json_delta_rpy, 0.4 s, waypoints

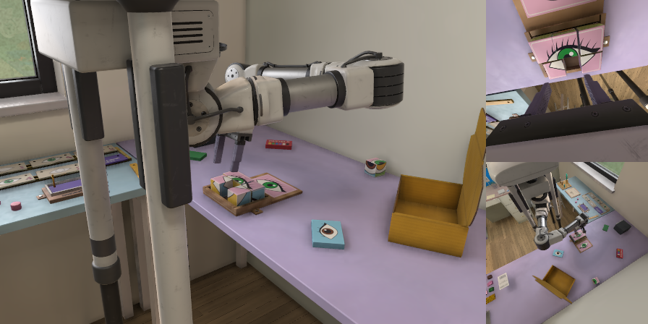R 471 224 107, -23 -1 -97, 2 -100 0, 64. Base. Camera -103 -607 521, 56 74 -38, 80 -60 1

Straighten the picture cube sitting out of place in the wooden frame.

{"arm": {"position": {"x": -0.9, "y": 23.3, "z": -7.8}, "rotation": {"roll": 0.4, "pitch": -12.3, "yaw": 0.0}}}
